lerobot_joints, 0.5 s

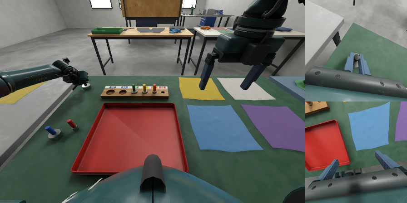R joints 133 50 -104 113 -57 98 -118, 365 -201 258, 0 0 -100, 0 -100 0, 110. L joints 93 47 -110 60 -107 39 42, 702 441 54, 66 17 -73, 25 -97 0, 15. Torso joints 316. Base. Head 0 43. Camera 112 0 430, 73 0 -68, 0 -100 0
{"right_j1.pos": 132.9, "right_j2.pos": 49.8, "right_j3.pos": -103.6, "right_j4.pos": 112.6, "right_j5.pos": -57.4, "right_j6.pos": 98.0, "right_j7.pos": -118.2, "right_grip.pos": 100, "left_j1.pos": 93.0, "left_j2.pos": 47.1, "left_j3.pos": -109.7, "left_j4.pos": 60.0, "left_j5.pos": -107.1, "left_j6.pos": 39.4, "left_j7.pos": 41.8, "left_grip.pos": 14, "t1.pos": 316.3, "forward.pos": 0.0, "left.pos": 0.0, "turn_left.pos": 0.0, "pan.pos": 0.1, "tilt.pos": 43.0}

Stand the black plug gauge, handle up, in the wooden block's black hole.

{"right_j1.pos": 133.0, "right_j2.pos": 49.9, "right_j3.pos": -103.6, "right_j4.pos": 112.7, "right_j5.pos": -57.4, "right_j6.pos": 98.0, "right_j7.pos": -118.2, "right_grip.pos": 100, "left_j1.pos": 97.0, "left_j2.pos": 48.3, "left_j3.pos": -108.3, "left_j4.pos": 62.4, "left_j5.pos": -106.2, "left_j6.pos": 44.2, "left_j7.pos": 40.2, "left_grip.pos": 8, "t1.pos": 316.4, "forward.pos": -0.1, "left.pos": 0.0, "turn_left.pos": 0.0, "pan.pos": 0.1, "tilt.pos": 43.0}
